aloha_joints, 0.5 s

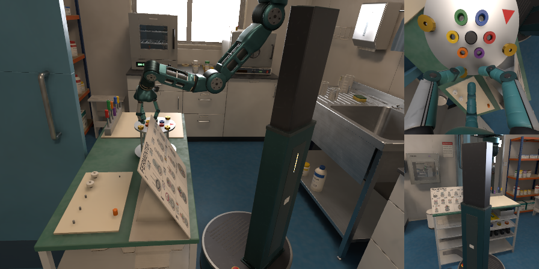R joints -63 33 75 -37 -90 -118, 370 415 209, 0 0 -100, -99 10 0, 32, tips 0 -25 152, 21 12 153, -21 12 152. Torso joints 827. Base. Camera -578 985 655, 65 -63 -43, -68 -73 5
[-1.091, 0.577, 1.300, -0.643, -1.576, -2.052, 0.22, 0.000, -0.025, 0.152, 0.021, 0.012, 0.153, -0.021, 0.012, 0.152, 0.827, 0.000, 0.000, 0.000]

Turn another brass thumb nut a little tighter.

[-1.069, 0.377, 1.664, -0.466, -1.508, -2.461, 0.22, 0.000, -0.025, 0.152, 0.021, 0.012, 0.153, -0.021, 0.013, 0.152, 0.827, 0.000, 0.000, 0.000]
